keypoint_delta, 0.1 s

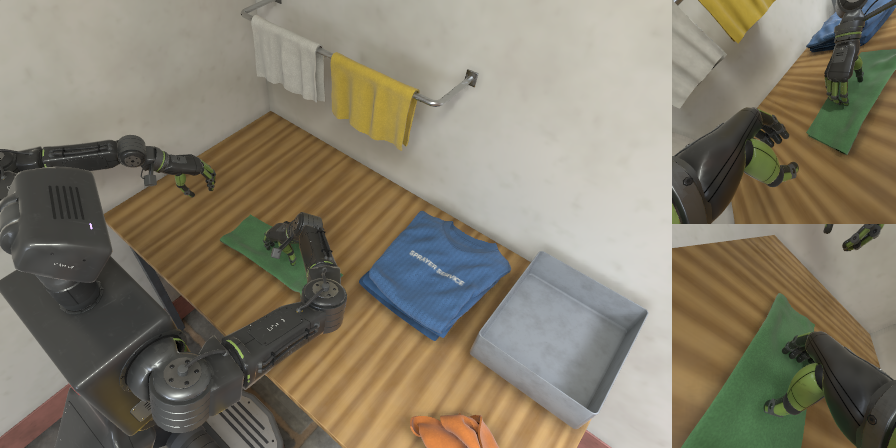R -166 1103 816, -1 100 1, -77 -1 64, 80, tips 15 0 124, 21 94 125, 4 94 125, -13 94 122, -28 96 107. L -393 949 932, 14 99 5, -91 14 -40, 39, tips 15 -20 124, 21 -74 125, 4 -74 125, -12 -74 122, -28 -76 109. Base. Camera 1924, 0 76 65, 100 0 0

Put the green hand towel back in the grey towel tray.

R500502500497500503504500497t500504501i499499500m501499500r500496500l500496501 L500500500496501499504499502t500500500i500500500m500500500r500501500l500500500 B500500500
